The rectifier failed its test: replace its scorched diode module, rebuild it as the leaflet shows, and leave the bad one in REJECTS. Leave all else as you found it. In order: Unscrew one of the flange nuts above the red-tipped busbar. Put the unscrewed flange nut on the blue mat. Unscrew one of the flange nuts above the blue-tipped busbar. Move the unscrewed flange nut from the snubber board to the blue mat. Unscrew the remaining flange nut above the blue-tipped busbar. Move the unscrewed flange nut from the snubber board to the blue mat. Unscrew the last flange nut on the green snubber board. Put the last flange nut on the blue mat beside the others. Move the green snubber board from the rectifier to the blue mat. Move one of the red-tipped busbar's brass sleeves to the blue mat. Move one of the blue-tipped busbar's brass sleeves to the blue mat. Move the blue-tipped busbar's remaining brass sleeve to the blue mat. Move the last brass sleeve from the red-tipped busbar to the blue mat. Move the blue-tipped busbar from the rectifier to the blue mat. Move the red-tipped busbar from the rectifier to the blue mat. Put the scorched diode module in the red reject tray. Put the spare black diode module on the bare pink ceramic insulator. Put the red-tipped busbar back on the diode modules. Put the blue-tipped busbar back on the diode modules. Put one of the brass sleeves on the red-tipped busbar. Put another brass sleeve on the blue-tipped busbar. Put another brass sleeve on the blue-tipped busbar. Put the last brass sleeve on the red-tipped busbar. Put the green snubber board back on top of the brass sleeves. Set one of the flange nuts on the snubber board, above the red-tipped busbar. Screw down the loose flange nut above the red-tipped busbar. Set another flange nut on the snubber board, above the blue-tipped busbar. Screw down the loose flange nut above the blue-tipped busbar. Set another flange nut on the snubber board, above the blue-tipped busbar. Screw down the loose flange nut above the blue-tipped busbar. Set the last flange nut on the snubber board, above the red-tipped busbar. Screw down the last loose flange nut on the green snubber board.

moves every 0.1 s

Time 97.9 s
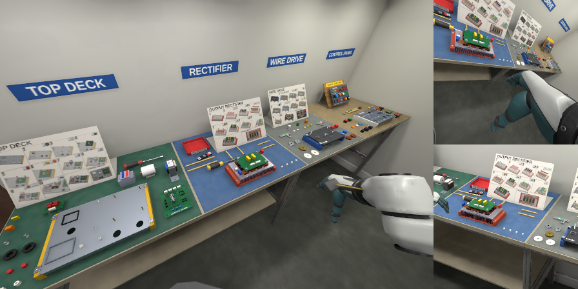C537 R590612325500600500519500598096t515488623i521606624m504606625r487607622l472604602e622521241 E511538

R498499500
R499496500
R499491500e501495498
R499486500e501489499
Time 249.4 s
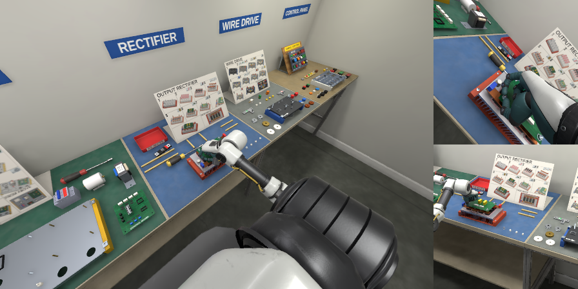C547 R492654366493600504412492546000t515536606i526554608m507544565r490541558l479540552e568622293 E461548

R498499499499453500500m500501498r499501498l500501499
R498498500500452501500t504512494i496490494m500501498l500501499
R497498500500450501500
R497499500500447500500r500502499
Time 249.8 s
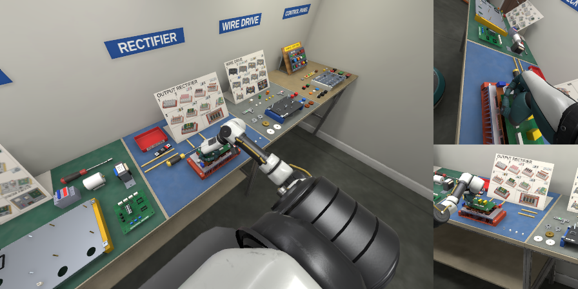C547 R491653365492600499403492478000t517536606i519555608m507545563r490542556l478541551e566614309 E461548

R498498502499456500500t502509496i502491495r500501500
R498498501499476501500t500505498i501494497m500500502r500500501l500500501
Rt500503498i501495497m500499503r500499503l500499502
Ri501496498m500499504r500499504l501499503
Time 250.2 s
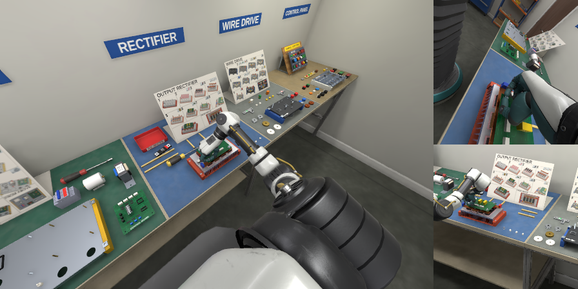C547 R491653365492600496414491449000t519536606i519555608m507544565r490542558l478541553e555614315 E461548

hold
Ri501497498m500500502
Rt499500499i500501499m500500504r500500502l500500502
Rt499496501i499506499m499500506r500498504l500500503
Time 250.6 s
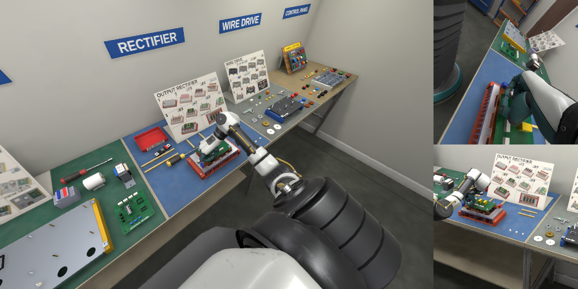C547 R491653365492600496414491449000t519536606i519556608m507543569r490541561l479540555e555614315 E461548

Rt499495502i499507500m499500506l500500503
Ri499507500m500500502r500499503
Rt499497500i498507501m500500502l500500502
Ri498507501m500500501
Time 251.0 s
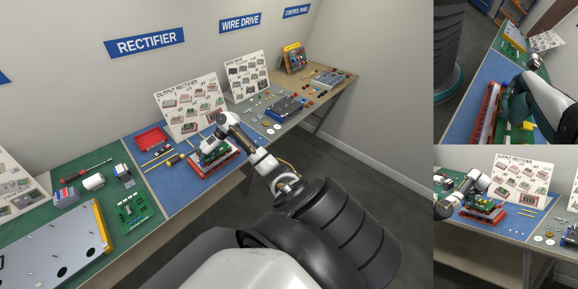C547 R492654365493600495414491449004t518532606i518559607m506543574r490540565l478540558e554614315 E461548

R496497500t499497500i498507501r500501501l500499501
R496496500500513500500i499507501
R497495501501534499500t500498500i498508501
R501497500500549499500t501500500i500499500l501500501
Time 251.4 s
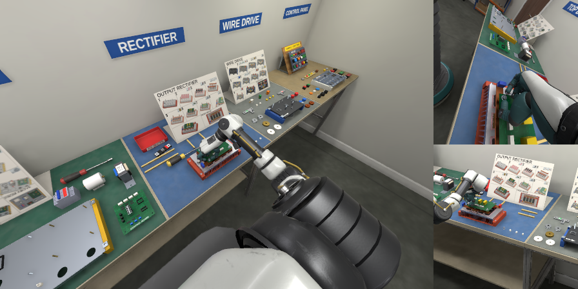C547 R492653365493600498403493478010t517530606i517567608m506543574r490540566l478539559e561614312 E461548

R502497499501552500500t500501500
R502498499501550501500i500496500
R500498499501548501500t500501500i500498500
R499499499501547500500
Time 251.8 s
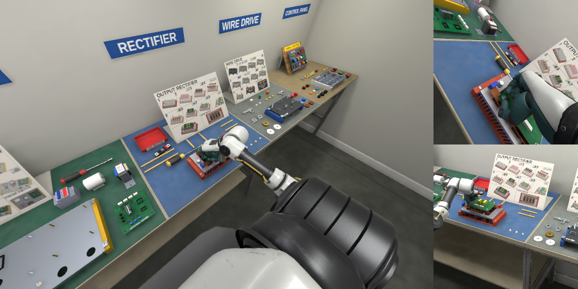C547 R492652366492600503411492546007t517531606i518563608m506543574r490540566l479539560e571617299 E461548

R499499499501547500500
R499499499501547500500
R500500499501546499500
R500500499501548499500
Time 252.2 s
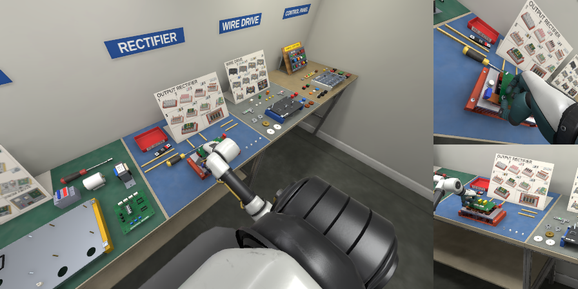C547 R493653366496600507458491590007t517531606i518563608m506543574r490540566l479539560e553631281 E461548

R500501499500550499500
R500501498500541498500
R499500498501522498500
hold
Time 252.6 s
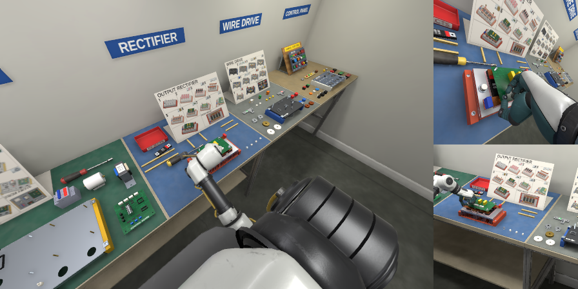C547 R494653366500600509502491600007t517531606i518563608m506543574r490540566l479539560e532634272 E461548

hold
R500498500
hold
hold
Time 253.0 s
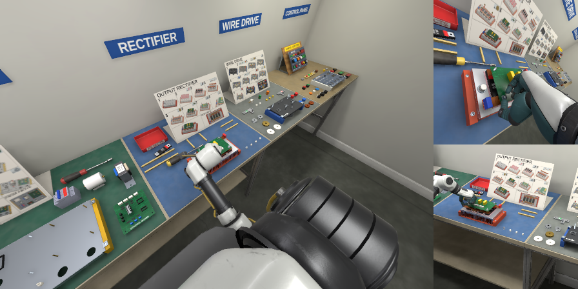C547 R493653366501600509502491600007t517531606i518563608m506543574r490540566l479539560e531634272 E461548

hold
R499498499
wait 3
Rt500503500i501495500
hold
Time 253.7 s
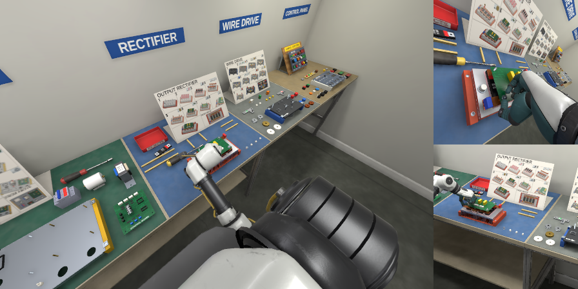C547 R493653366501600509502491600006t517532606i518562608m506543574r490540566l479539560e531634272 E461548

Rt500503500i501495500
Ri500495500
Rt500498500i500495500
Rt500500499i500498499
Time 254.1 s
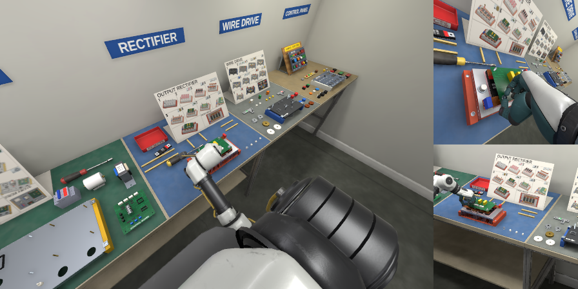C547 R493653366501600509502491600002t517533607i518556609m506543574r490540566l479539560e531634272 E461548

Rt501505497i501495496m500500498r500500498l500500498
Rt501510495i502491494m500500497r500500497
R499499499500491500500t501511494i502490493m500500497r500500497l500500497
R499499500499473500500t501512494i502488493m500500497r500500497
R499500501499458500500m500500497r500500497l501500498
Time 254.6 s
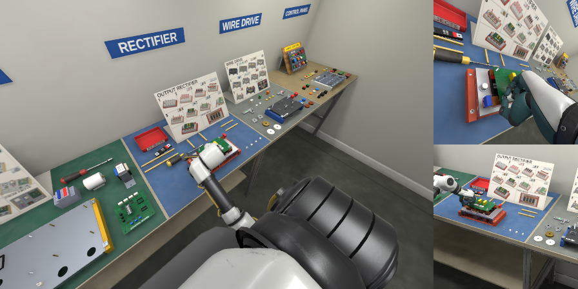C547 R493653366499600508486492599000t517535606i519556608m506543571r490540563l479540557e537634274 E461548

R498500501500454501500i502488493m500500497r500500497l501501498
R497500500500454501500m500500497r500500497l501501498
R497500500500454500500t503512494m500500497l500500498
R498500500499455500500m500500497r500501497l500500498
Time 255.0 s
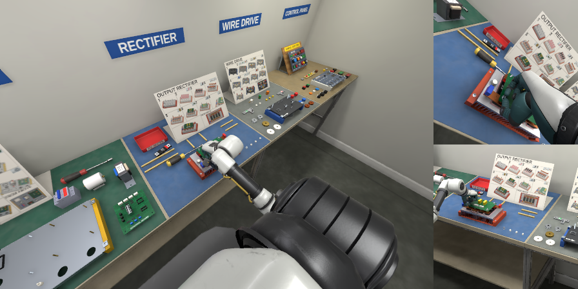C547 R492653366494600506428492569000t517535606i519556608m506543567r490540559l479540554e562626288 E461548

R498500500499455500500
R498500499499453500500m500501498l500501498
R498500499499452501500
R498500499499450501500m500501498r499501499
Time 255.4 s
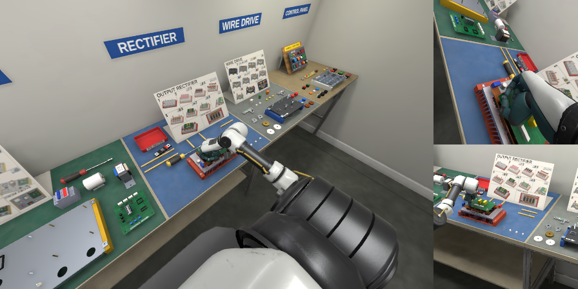C547 R491653366492600501401492508000t517535606i519556608m506544564r490541557l479541552e569615305 E461548

R498500498500448500500
R498500498500453501500
R498499498499472501500r500501499l500501499
hold
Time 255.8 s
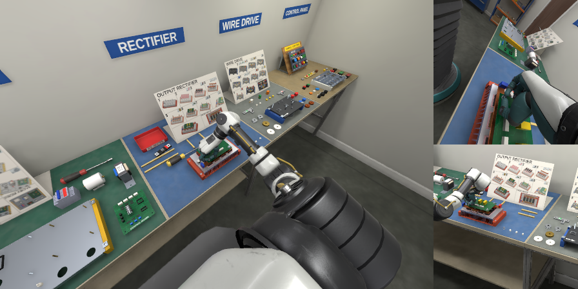C547 R491653365492600495414491450001t518535606i519556608m506545563r490542556l478542551e555614315 E461548

hold
Rt500510494i502490494
Rt500504498i501496498
Rt500499500i500501500
Rt500497501i499503500
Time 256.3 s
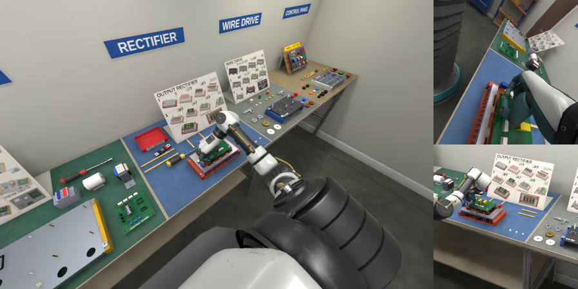C547 R491653365492600495414491449002t518534606i519556608m506545563r490543556l478542551e554614315 E461548

Rt500495501i499505500
hold
hold
Rt500501499i500502500m500499505r500499502l501498502
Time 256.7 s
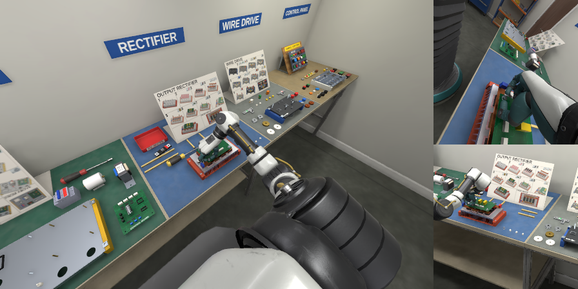C547 R491653365492600495414491450008t518529607i518561608m506545563r490543556l478542551e554614315 E461548

R500499499500501500500m500498507r500498506l500499503
R501498500500518499500m500499508r500499505l501498506
R501497500501540499500m500500506l500499503
R502496499501551500500t499501500m500501504r500498503l501498503
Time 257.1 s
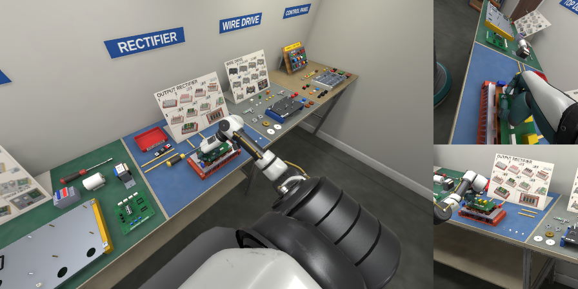C547 R492653366493600498402493484007t518531606i518562608m506543572r490541561l478540556e563614311 E461548

R501496498501552501500m500500502r500498503l501499503
R500497498501549501500m500500502r500499503
R499498498501547500500m500500501
R498498499501546500500r500501501l500500501
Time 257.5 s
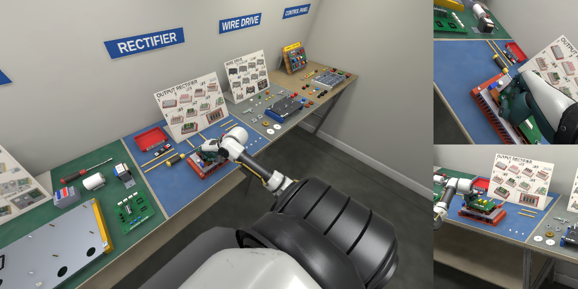C547 R492652366493600504414492550006t517532606i518562608m506543574r490539565l479539559e570619297 E461548

R499499499501546500500r500501501
R500499499501546500500
R500500499501546499500r500500501
R500500499501548499500
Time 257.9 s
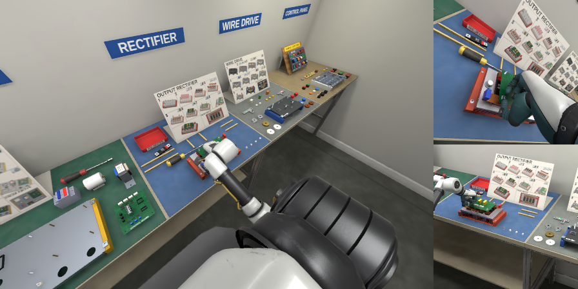C547 R493653366496600508463491593006t517532606i518562608m506543574r490540566l479539559e550631280 E461548

R499501498500549499500
R499500498500536499500
hold
hold
